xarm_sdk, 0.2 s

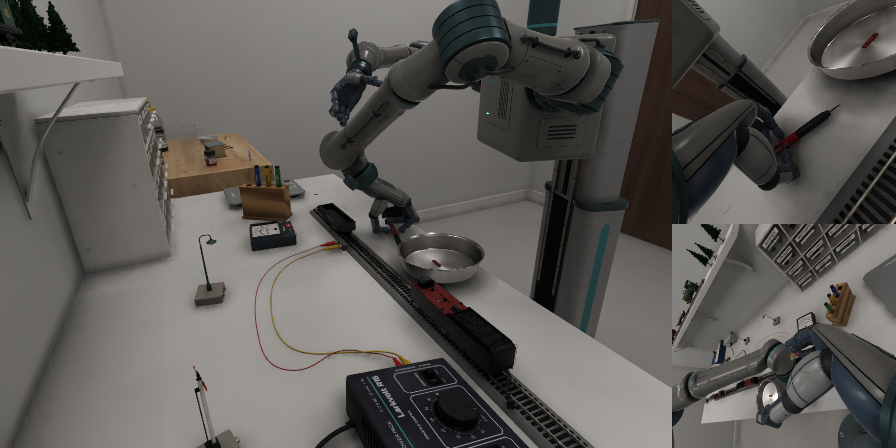R 455 3 282, -31 93 -20, 85 17 -50, 93, tips 15 -10 122, 21 103 119, 4 105 123, -13 105 119, -28 101 98. L 392 136 -3, -1 0 -100, 100 2 -1, 5, tips 18 -30 104, 18 -65 105, 6 -36 87, -8 -31 78, -18 -32 70. Camera 523 945 364, 0 -92 -38, -100 3 -5
right.set_servo_cartesian([454.9, 3.4, 281.7, -111.6, -57.1, 36.9])
right.set_gripper_position(850)
right.move_thumb(14.8, -9.7, 122.0)
right.move_index(21.3, 103.4, 119.1)
right.move_middle(3.9, 105.1, 122.9)
right.move_ring(-12.6, 105.4, 119.5)
right.move_little(-28.4, 101.5, 98.4)
left.set_servo_cartesian([391.9, 136.4, -2.8, -179.7, 0.0, 91.3])
left.set_gripper_position(49)
left.move_thumb(17.7, -30.2, 104.3)
left.move_index(18.0, -65.1, 105.2)
left.move_middle(6.5, -36.0, 86.8)
left.move_ring(-8.5, -30.9, 77.9)
left.move_little(-18.3, -31.9, 70.1)

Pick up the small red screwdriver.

right.set_servo_cartesian([455.0, 3.4, 281.6, -111.7, -57.1, 37.0])
left.set_servo_cartesian([392.7, 136.3, -4.8, -179.2, -0.1, 91.3])
left.set_gripper_position(8)
left.move_thumb(17.8, -33.2, 104.3)
left.move_index(19.0, -60.1, 104.2)
left.move_middle(6.4, -36.1, 86.9)
left.move_ring(-8.5, -30.6, 77.2)
left.move_little(-17.1, -32.3, 70.1)
